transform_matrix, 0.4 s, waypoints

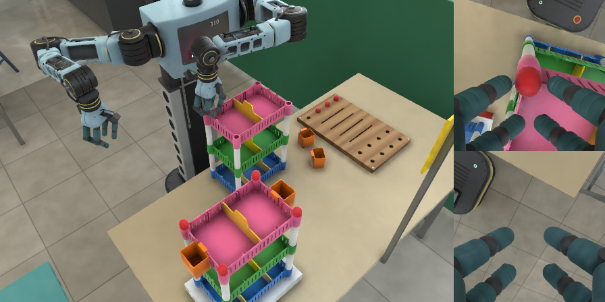R 235 -448 325, 0 1 -100, 55 -84 -1, 23, tips 19 -20 131, 19 20 131, -19 20 131, -19 -20 131. L 325 -118 332, -2 0 -100, -38 93 0, 28, tips 19 22 130, 19 -22 131, -19 -11 128, -19 12 128. Base. Camera 1152 -543 1144, -59 34 -74, 54 84 -5
right matrix: 0.835 0.550 -0.001 0.235 0.550 -0.835 0.006 -0.448 0.003 -0.005 -1.000 0.325; gripper: 0.023; thumb: 0.019 -0.020 0.131; index: 0.019 0.020 0.131; middle: -0.019 0.020 0.131; ring: -0.019 -0.020 0.131
left matrix: -0.927 -0.375 -0.017 0.325 -0.375 0.927 -0.005 -0.118 0.018 0.002 -1.000 0.332; gripper: 0.028; thumb: 0.019 0.022 0.130; index: 0.019 -0.022 0.131; middle: -0.019 -0.011 0.128; ring: -0.019 0.012 0.128
base: 0.000 0.000 0.000

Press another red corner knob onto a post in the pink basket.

right matrix: 0.835 0.550 0.000 0.234 0.550 -0.835 0.004 -0.448 0.002 -0.004 -1.000 0.325; gripper: 0.024
left matrix: -0.926 -0.377 0.001 0.327 -0.377 0.926 0.001 -0.083 -0.002 0.001 -1.000 0.385; gripper: 0.036; thumb: 0.019 0.026 0.130; index: 0.019 -0.028 0.131; middle: -0.019 -0.025 0.130; ring: -0.019 0.025 0.130
